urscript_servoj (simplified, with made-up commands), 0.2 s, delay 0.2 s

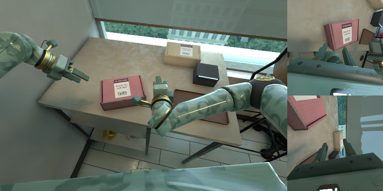R joints 66 26 -104 123 37 -132 57, 453 -92 166, 92 -10 -37, 37 5 93, 50. L joints 55 53 -50 97 116 -89 44, 495 230 183, 14 -52 -84, -30 -83 47, 50. Torso joints 416. Base. Camera 113 -5 582, 57 -4 -82, -7 -100 0
right: servoj([1.1489, 0.4570, -1.8166, 2.1541, 0.6451, -2.3032, 0.9875])
right: rq_move(138)
left: servoj([0.9554, 0.9263, -0.8702, 1.7017, 2.0255, -1.5499, 0.7752])
left: rq_move(139)
set_torso([0.416])
set_base([0.000, 0.000, 0.0000])

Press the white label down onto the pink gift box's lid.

halt
